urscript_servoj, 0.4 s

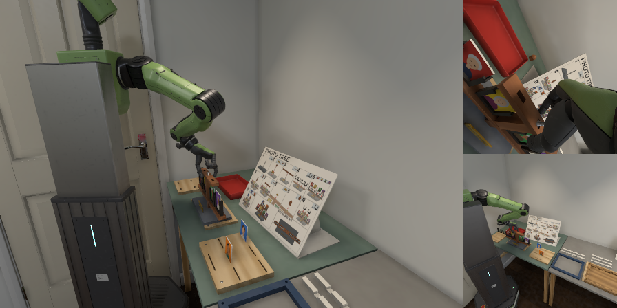R joints -62 54 140 -105 95, 63 -403 178, -52 -16 -84, 42 -90 -9, 28, tips 15 17 125, 15 76 126, 7 43 72, -10 41 63. Torso joints 844. Base. Camera -935 -564 558, 96 6 -28, 5 -100 -3
servoj([-1.0737, 0.9408, 2.4384, -1.8400, 1.6609])
rq_move(182)
set_thumb([0.015, 0.017, 0.125])
set_index([0.015, 0.076, 0.126])
set_middle([0.007, 0.043, 0.072])
set_ring([-0.010, 0.041, 0.063])
set_torso([0.844])
set_base([0.000, 0.000, 0.0000])

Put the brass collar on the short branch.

servoj([-1.0372, 0.9481, 2.4787, -1.9537, 1.4809])
rq_move(181)
set_thumb([0.016, 0.018, 0.125])
set_middle([0.007, 0.043, 0.073])
set_ring([-0.010, 0.040, 0.066])
set_base([0.000, 0.000, 0.0002])
